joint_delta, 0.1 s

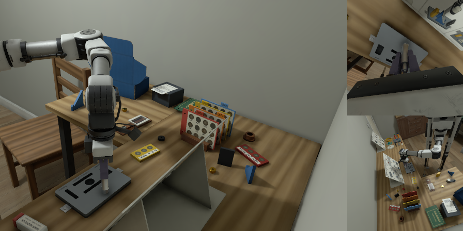R joints -7 98 94 103 83 84 -90, 598 -353 90, 0 0 -100, -10 -99 0, 17. Torso joints 620. Base. Camera 552 -963 606, 32 82 -48, 95 -31 9

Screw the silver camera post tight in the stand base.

R499491493501507508799483
